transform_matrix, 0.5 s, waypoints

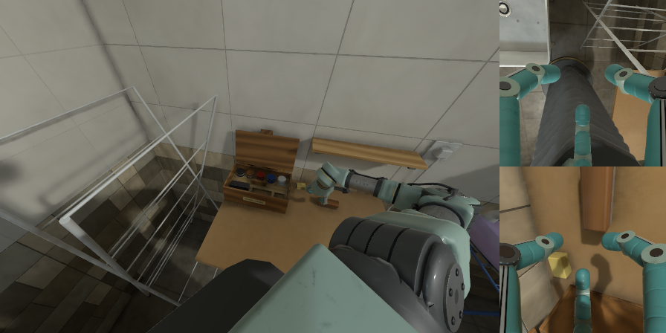R 288 -629 78, 17 -38 -91, 1 92 -38, 47, tips 0 -32 147, 27 15 147, -27 16 147. L 331 298 515, 26 0 -97, 91 -34 24, 55, tips 0 35 147, 30 -18 147, -31 -18 147. Base. Head -38 42. Camera 89 -52 718, 58 -46 -67, -61 -79 0
right matrix: -0.986 0.005 0.167 0.288 -0.059 0.925 -0.376 -0.629 -0.157 -0.381 -0.911 0.078; gripper: 0.047; thumb: 0.000 -0.032 0.147; index: 0.027 0.015 0.147; middle: -0.027 0.016 0.147
left matrix: 0.331 0.908 0.258 0.331 0.939 -0.343 0.000 0.298 0.089 0.242 -0.966 0.515; gripper: 0.055; thumb: 0.000 0.035 0.147; index: 0.030 -0.018 0.147; middle: -0.031 -0.018 0.147
base: 0.000 0.000 0.000
head: -0.662 0.735

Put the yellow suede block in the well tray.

right matrix: -0.807 0.580 0.108 0.351 0.512 0.779 -0.362 -0.624 -0.295 -0.237 -0.926 0.071; gripper: 0.043; thumb: 0.000 -0.030 0.147; index: 0.026 0.015 0.147; middle: -0.025 0.015 0.147
left matrix: 0.331 0.908 0.258 0.332 0.940 -0.342 -0.001 0.298 0.087 0.242 -0.966 0.515
